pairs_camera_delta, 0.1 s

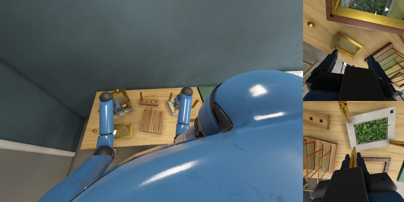R 228 30 892, -5 40 92, 96 -23 15, 22. L -276 100 812, 0 54 84, 89 -39 25, 94. Base. Camera 957, 0 -54 -84

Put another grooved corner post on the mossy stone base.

R: position x=+1 y=+12 z=+18 rotation rx=-0.5 ry=+0.0 rz=+0.0 grip=-22 | base forward=+0 left=+0 turn_left=+0.0
